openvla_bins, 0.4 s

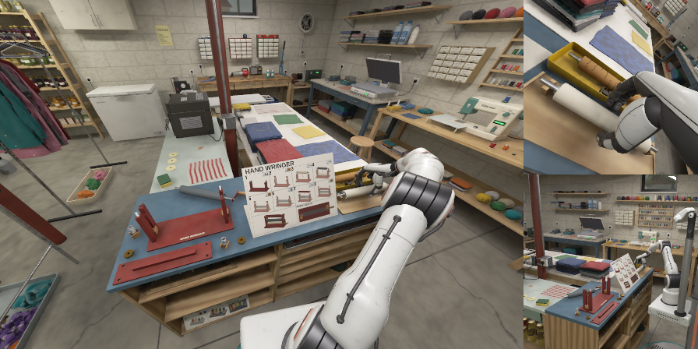R 545 75 922, 0 78 62, -26 -60 75, 61, tips 21 26 177, 34 108 178, 9 107 178, -14 57 94, -30 56 85. Base. Camera 676, 0 -78 -62

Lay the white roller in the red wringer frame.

128 128 128 128 128 128 85 128 132 128 128 123 128 128 123 128 128 128 128 128 128 128 128 128 128
